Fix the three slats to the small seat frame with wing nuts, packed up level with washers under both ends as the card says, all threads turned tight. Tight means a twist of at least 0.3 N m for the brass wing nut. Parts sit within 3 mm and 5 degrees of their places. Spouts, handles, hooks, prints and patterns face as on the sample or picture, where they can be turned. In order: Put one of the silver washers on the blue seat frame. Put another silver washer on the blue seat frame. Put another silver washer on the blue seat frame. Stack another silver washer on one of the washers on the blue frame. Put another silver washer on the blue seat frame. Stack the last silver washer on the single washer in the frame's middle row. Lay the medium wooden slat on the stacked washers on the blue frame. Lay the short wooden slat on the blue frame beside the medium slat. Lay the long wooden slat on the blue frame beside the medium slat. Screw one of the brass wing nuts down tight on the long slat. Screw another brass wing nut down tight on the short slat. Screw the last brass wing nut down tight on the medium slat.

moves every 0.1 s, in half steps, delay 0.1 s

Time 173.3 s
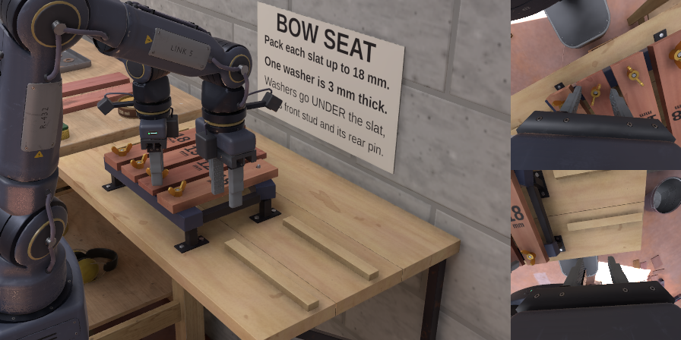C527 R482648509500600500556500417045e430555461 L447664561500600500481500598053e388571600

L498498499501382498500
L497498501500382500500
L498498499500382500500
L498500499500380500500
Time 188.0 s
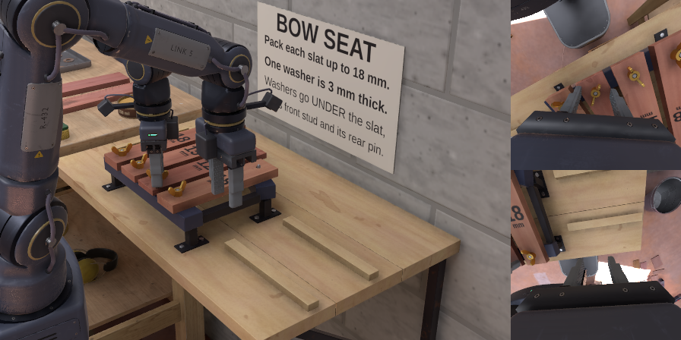C527 R482648509500600500556500417045e430555461 L447664561500600500482500598053e388573601

L498498499501380498500
L498498499500384500500
L497498501500382500500
L497498501500380500500
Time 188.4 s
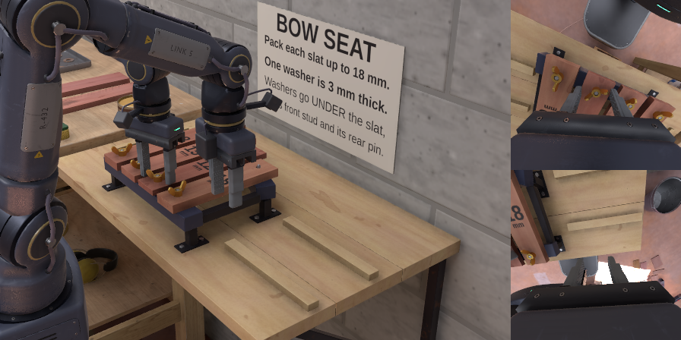C527 R482648509500600500556500417045e430555461 L447664561500600500412500548053e387568594

L496500498500380500500
L498500499500382500500
L498498499500382500500
L497498501500384500500
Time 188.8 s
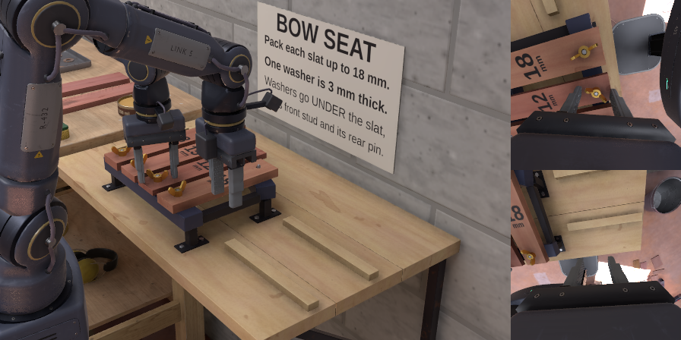C527 R482648509500600500556500417045e430555461 L447664561500600500408500460053e386564587

L497500501500382500468
L498500499500382500500
L498498499500408500460
L498498499500458500460
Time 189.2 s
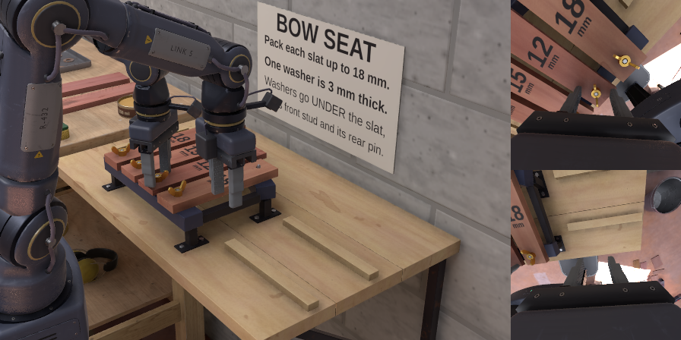C527 R482648509500600500556500417045e430555461 L447664561500600500472500404053e385561580

L497498501500490500460
L497498501500500500468
hold
hold
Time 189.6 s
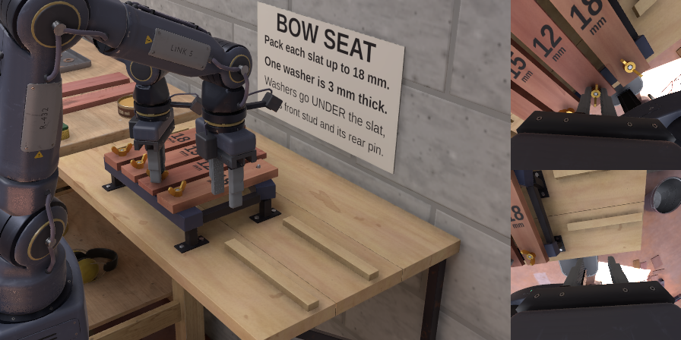C527 R482648509500600500556500417045e430555461 L447664561500600500482500402016e385561579

L497500501500526500500
L497500501500572500500
L497500501500604500500
L497500501498612499500
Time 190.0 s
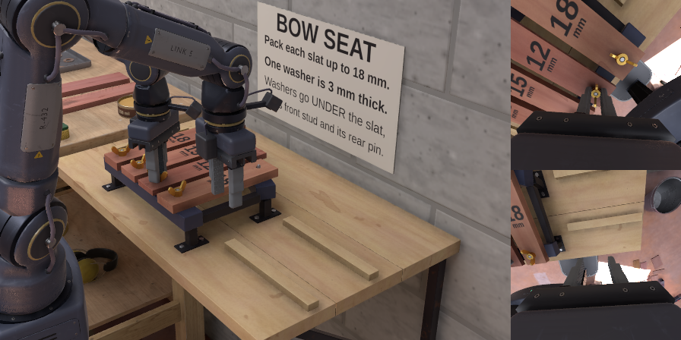C527 R482648509500600500556500417045e430555461 L447664560500600500449500414016e386561581

L497500501498614499500
L497500501500614500500
L497498501500616500500
L497498501500614500500
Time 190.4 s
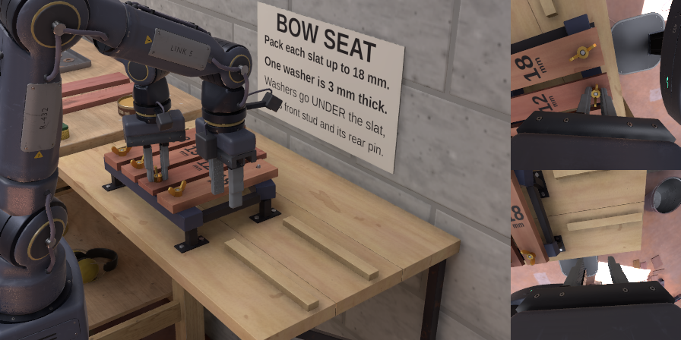C527 R482648509500600500556500417045e430555461 L447664560500600500402500482016e386564588

L499498502500614500500
L499498502500614500500
L498498499498616499500
L498500499499614497500
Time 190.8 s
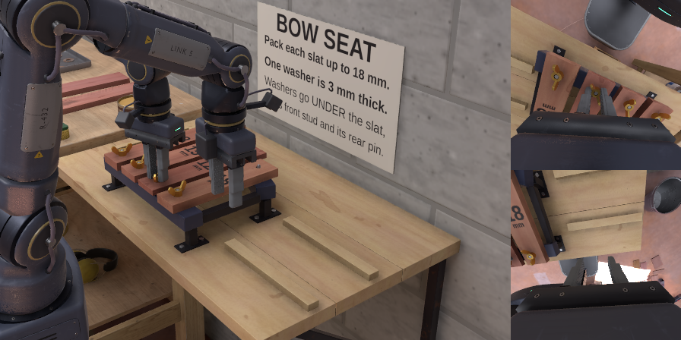C527 R482648509500600500556500417045e430555461 L447664561500600500422500563017e387568594

L498500499500592500500
L498498499500552500500
hold
hold
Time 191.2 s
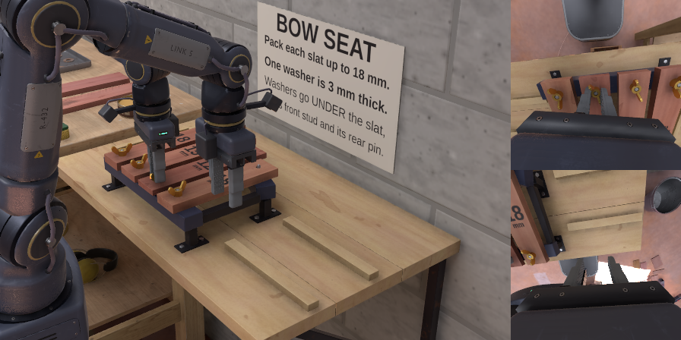C527 R482648509500600500556500417045e430555461 L447664561500600500458500591017e388570599

L498498499500512500515
hold
hold
hold
hold
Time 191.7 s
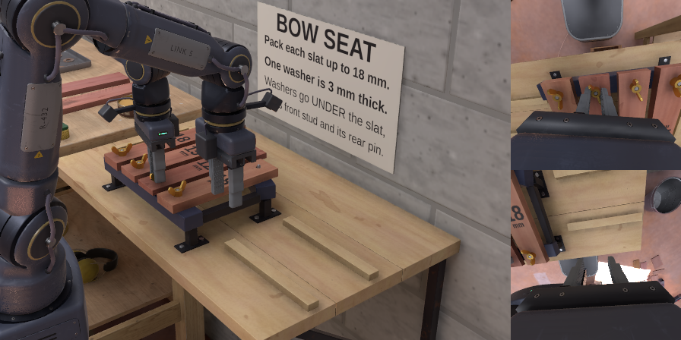C527 R482648509500600500556500417045e430555461 L447664561500600500460500592025e388571599

L497500501
L497498501
L496486498
L496470498500498500538
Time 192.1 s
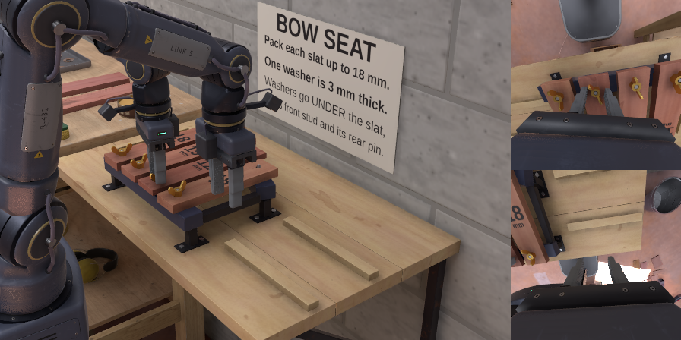C527 R482648509500600500556500417045e430555461 L447664561500600500463500593032e388571599

L497450501500482500500
L495434504500464500500
L492430507500446500500
L489438512500434500500
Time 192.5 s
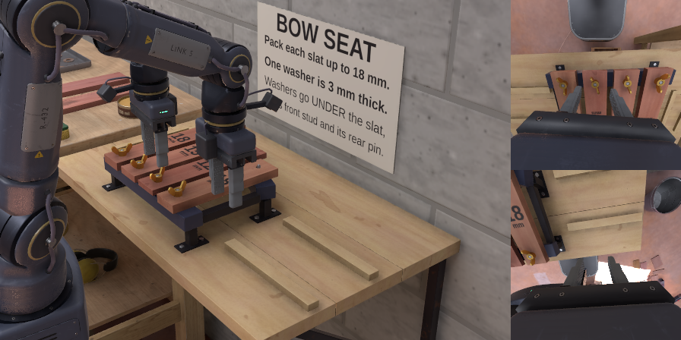C527 R482648509500600500556500417045e430555461 L446652561500600500446500584060e383567597

L487448520500428500500
L482452524500426500500
L476460530499428502500
L473466537499430502500
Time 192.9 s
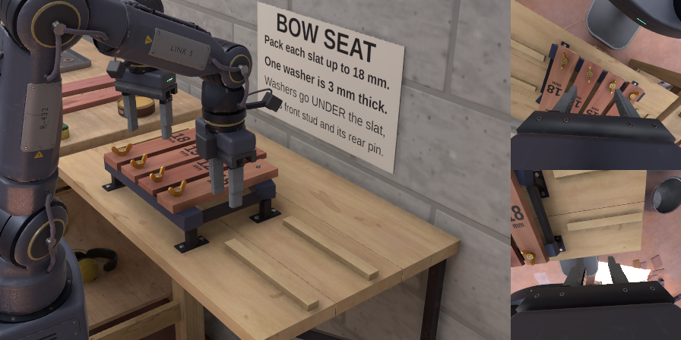C527 R482648509500600500556500417045e430555461 L443641566500600500410500544070e374562594

L473480537500442500500
L474488536502452501500
L481494526502466501500
L488496518500480500500
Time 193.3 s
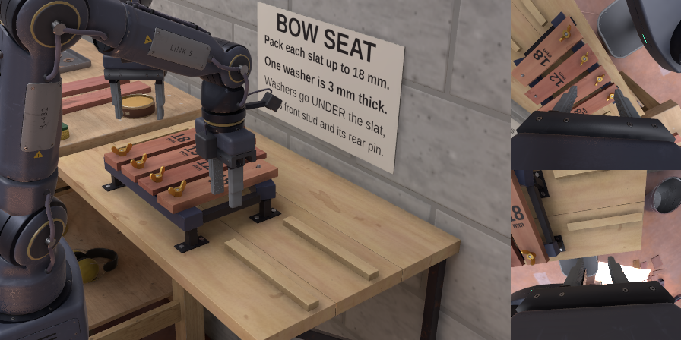C527 R482648509500600500556500417045e430555461 L438637574500600500400500504070e365559592

L492498507500492500500
hold
L498500499
L498500499500500500500
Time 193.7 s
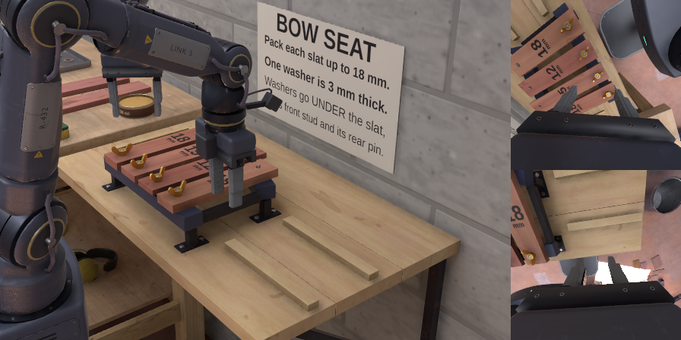C527 R482648509500600500556500417045e430555461 L437637575500600500400500498070e363558592

hold
L498498499
hold
hold
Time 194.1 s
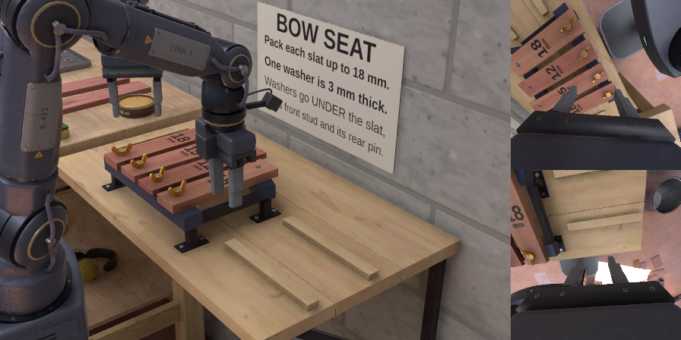C527 R482648509500600500556500417045e430555461 L437637575500600500400500497070e363558592

hold
hold
hold
hold
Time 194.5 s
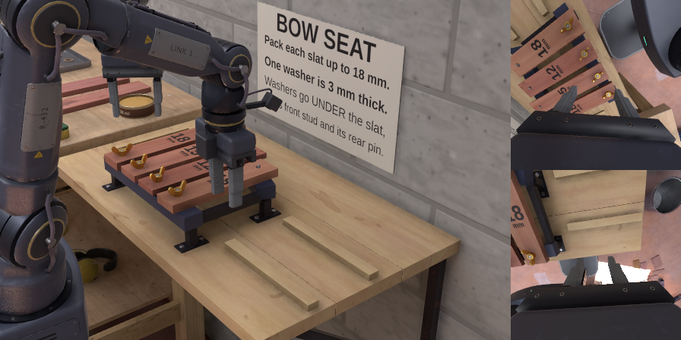C527 R482648509500600500556500417045e430555461 L437637575500600500400500497070e363558592

done
